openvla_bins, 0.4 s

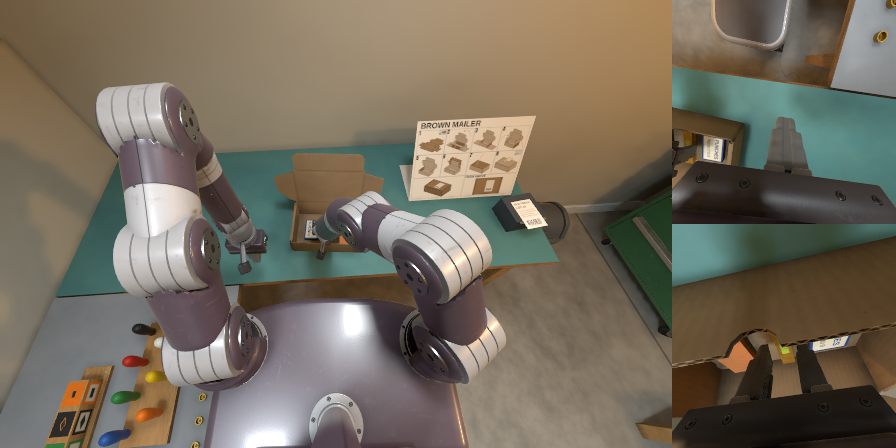R -29 10 954, 0 -2 100, -100 -4 0, 31. L -233 96 772, 0 50 86, -100 3 -2, 0. Base. Head -2 60. Camera 1628, 0 -50 -86

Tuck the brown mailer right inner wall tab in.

161 104 84 128 128 128 71 128 128 128 128 128 128 0 128 128 128 128 128
